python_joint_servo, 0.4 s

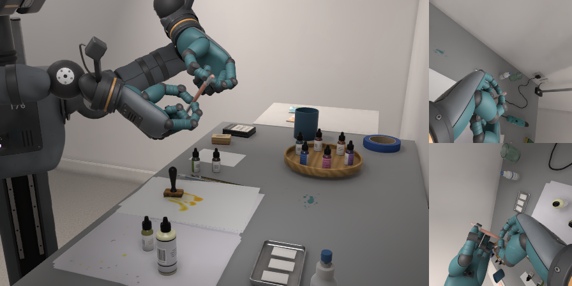R joints 109 -4 -90 81 -92 26 -24, 398 319 292, -20 98 8, 65 19 -74, 0, tips 16 38 105, 19 53 108, 7 44 66, -9 40 59, -20 38 54. L joints 9 109 29 114 92 -75 141, 448 317 332, 77 -49 -42, -26 -83 49, 0, tips 20 -37 106, 19 -55 108, 7 -44 65, -10 -40 58, -21 -38 54. Torso joints 544. Camera 1082 43 470, -86 39 -33, 41 91 0
right.servo_j([1.894, -0.065, -1.564, 1.413, -1.609, 0.451, -0.422])
right.gripper.move(0.000)
right.move_thumb(0.016, 0.038, 0.105)
right.move_index(0.019, 0.053, 0.108)
right.move_middle(0.007, 0.044, 0.066)
right.move_ring(-0.009, 0.040, 0.059)
right.move_little(-0.020, 0.038, 0.054)
left.servo_j([0.151, 1.906, 0.502, 1.992, 1.600, -1.302, 2.470])
left.gripper.move(0.000)
left.move_thumb(0.020, -0.037, 0.106)
left.move_index(0.019, -0.055, 0.108)
left.move_middle(0.007, -0.044, 0.065)
left.move_ring(-0.010, -0.040, 0.058)
left.move_little(-0.021, -0.038, 0.054)
torso.move(0.544)

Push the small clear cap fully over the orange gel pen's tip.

right.servo_j([1.895, -0.064, -1.556, 1.402, -1.599, 0.453, -0.438])
right.move_thumb(0.021, 0.059, 0.090)
right.move_index(0.024, 0.031, 0.090)
right.move_ring(-0.010, 0.040, 0.060)
left.servo_j([0.176, 1.866, 0.485, 2.032, 1.564, -1.313, 2.485])
left.move_thumb(0.021, -0.059, 0.091)
left.move_index(0.024, -0.035, 0.092)
left.move_middle(0.007, -0.044, 0.066)
left.move_ring(-0.010, -0.041, 0.058)
left.move_little(-0.020, -0.038, 0.054)
